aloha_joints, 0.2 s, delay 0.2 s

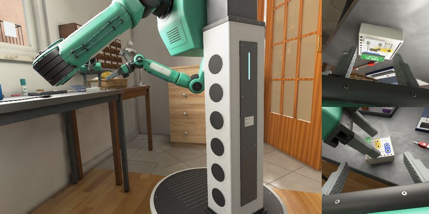R joints 32 -10 -55 92 -145 53 -14, 522 307 835, 24 87 -43, 97 -26 1, 94. L joints -2 51 5 124 51 -78 10, 541 392 809, 52 -14 -84, 26 97 0, 62. Torso joints 549. Camera -562 540 806, 88 -46 -15, -47 -88 -5
[-0.032, 0.895, 0.079, 2.171, 0.892, -1.367, 0.176, 0.57, 0.555, -0.174, -0.955, 1.606, -2.539, 0.933, -0.252, 0.85, 0.549]

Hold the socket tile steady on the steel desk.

[-0.105, 0.910, 0.148, 2.225, 0.909, -1.375, 0.189, 0.57, 0.556, -0.175, -0.955, 1.603, -2.539, 0.932, -0.253, 0.85, 0.549]
